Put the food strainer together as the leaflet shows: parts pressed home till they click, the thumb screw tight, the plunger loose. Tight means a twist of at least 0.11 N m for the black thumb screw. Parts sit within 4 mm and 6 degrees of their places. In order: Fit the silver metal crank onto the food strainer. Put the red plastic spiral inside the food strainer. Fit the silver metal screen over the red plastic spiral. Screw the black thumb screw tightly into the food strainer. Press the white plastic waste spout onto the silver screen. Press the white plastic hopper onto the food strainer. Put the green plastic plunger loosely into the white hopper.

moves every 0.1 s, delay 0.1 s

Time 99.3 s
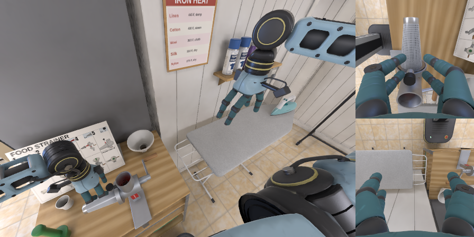C542 R549563330500600500412500453112t519434631i519566631m481566631r481434631e605520280 L424626293501600500452501588029t518523631i519478631m481475631r481522631e380553232

L522498504500493501500m500501500e506497513
L517498502500480501500m500498501
L510499497500468500500
L504500493500461500500
L502500492500459499500
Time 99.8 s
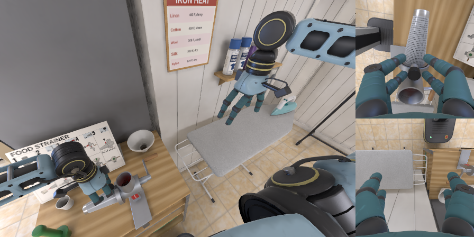C542 R550564331500600500412500453112t519434631i519566631m481566631r481434631e604521279 L430626292500600500437500577029t518523631i519478631m481478631r481522631e381553234

L503500494500459500500
L505500496500466500500
L504499498500479500500
hold
hold
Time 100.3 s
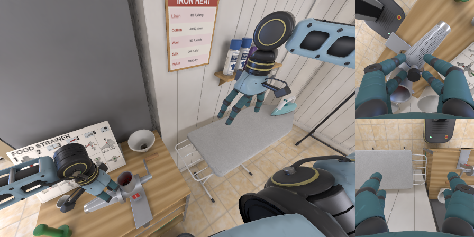C542 R550564331500600500412500453112t519434631i519566631m481566631r481434631e606521279 L432627291500600500407500536029t518523631i519478631m481477631r481522631e382554235

L500500498
hold
Lt500494500i500505500m500506500r500495500
hold
L500500499500501500500m500506500r500495500
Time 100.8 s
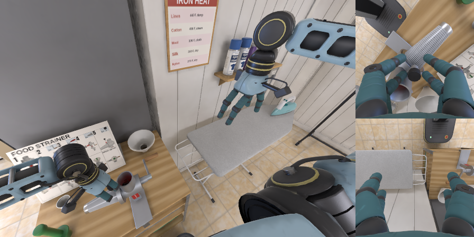C542 R550564331500600500412500453112t519434631i519566631m481566631r481434631e606521279 L432626290501600500406501533028t518522631i519478631m481478631r481522631e382554235

L499499499500502500500t500494500i500505500m500501500
Li500505500m500500499r500499500
L499500499500502500500t500499500i500501500m500504499r500497499
L499500499500502500500t500493497i500511496m500516495r500485495
L500500499500502500500t500485492i500522488m500529487r500473487
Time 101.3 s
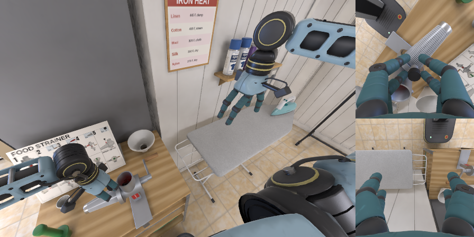C542 R550564331500600500412500453112t519434631i519566631m481566631r481434631e605521279 L432626291501600500406501535012t518514631i519485631m481480632r481519632e382554235

L499500499500504500500t500479487i500531480m500538478r500464479
L498499499500512500500t500485491i500524485m500537479r500465480e499497500
L497499500501522500500t500493496i500512493m500529485r500473486
L496499501501529500500t500500501i500503499m500520492r500482493
L495499502500532500500t500506503i500493503m500510497r500492497
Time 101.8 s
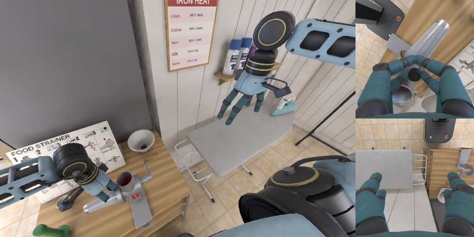C542 R550564331500600500412500453112t519434631i519566631m481566631r481434631e605521279 L432627291501600499412501547000t518506627i519496626m481482631r481517631e382554235

L495499502500533500500t500508503i500490504m500506498r500495499
L496500503500533500500
L497500504500533500500t500495497i500507496m500521491r500481492
L497500504500533500500t500482490i500525484m500536480r500466481e502495503
L498500504501533500500t500472482i500539469m500548464r500453465e502497504
